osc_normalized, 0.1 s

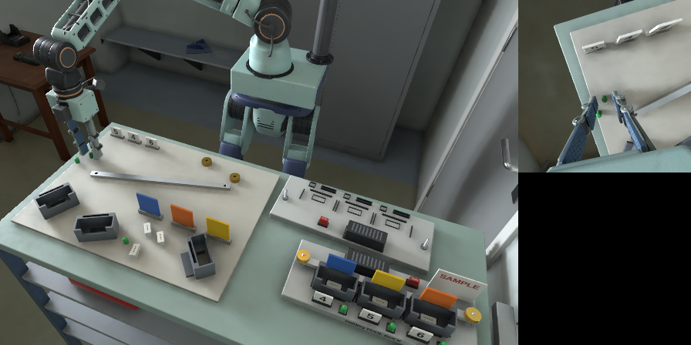R 460 -378 917, 0 0 -100, 4 100 0, 34. Base. Camera 1070 285 1616, -69 -20 -70, -32 95 5

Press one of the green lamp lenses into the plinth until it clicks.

[0.000, 0.000, 0.000, 0.000, 0.000, 0.000, 0.51, 0.000, 0.000, 0.000]
